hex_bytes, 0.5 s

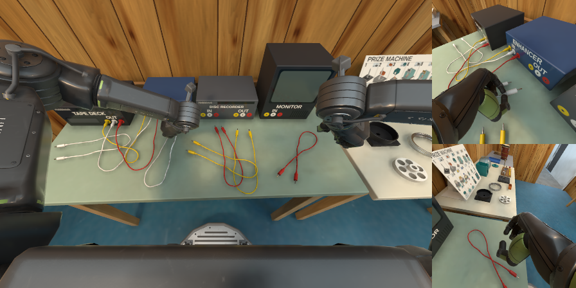R 340 343 291, 8 91 40, 98 0 -20, 7, tips 18 31 107, 18 63 108, 6 43 75, -10 40 66, -22 39 60. L -150 465 416, 14 90 41, 98 -7 -18, 0, tips 18 -37 106, 19 -54 108, 6 -44 67, -10 -41 59, -21 -41 54. Base. Head 0 54. Camera 1324, 0 81 59, 100 0 0

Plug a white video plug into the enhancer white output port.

8007FB7FE800800800ECE800800800800800800800800800800800800800800800A0E7379EF6D9909532FFF7FE7F27FE7FD80C8008017F68017F77F47FC800800800800800800800800
